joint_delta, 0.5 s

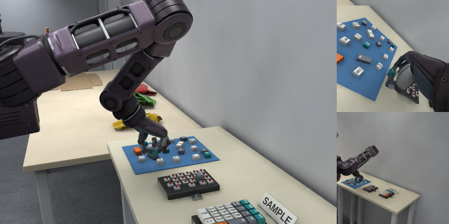R joints 113 19 -141 136 46 -74 147, 399 -88 45, -1 0 -100, 95 -31 0, 6, tips 15 26 90, 15 51 92, 6 37 53, -8 34 48, -18 34 44. Torso joints 670. Base. Camera -20 -859 428, 50 82 -29, 85 -53 -4

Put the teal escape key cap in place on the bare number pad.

R483759504402426606198494t501507497i501493497m500501499r500500500l500500500
